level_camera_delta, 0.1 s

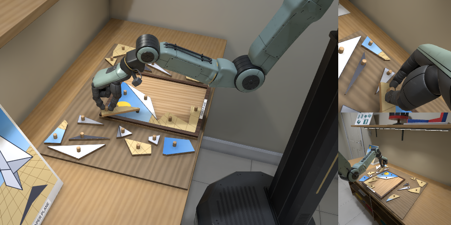R -144 800 970, -1 100 0, -99 -1 12, 0, tips 20 43 149, 22 70 150, 8 53 80, -14 50 71. Base. Camera 895, 5 64 77, 100 -8 0

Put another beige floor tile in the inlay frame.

R558502523500482499500t501506499i501495499m500500500r500500500 B500500500
